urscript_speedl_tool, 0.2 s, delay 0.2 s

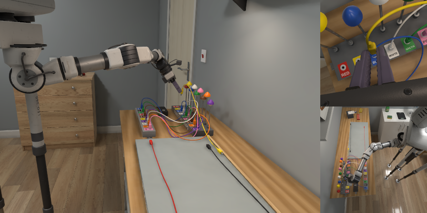R 115 286 1339, 58 82 -1, 0 -1 -100, 11. Base. Camera 442, 1 28 96, 100 -3 0

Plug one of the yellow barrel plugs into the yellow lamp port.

speedl(in_tool([-0.107, -0.052, 0.120, 0.14, 0.19, -0.14]), a=5)
rq_move(255)
set_base([0.000, 0.000, 0.00])
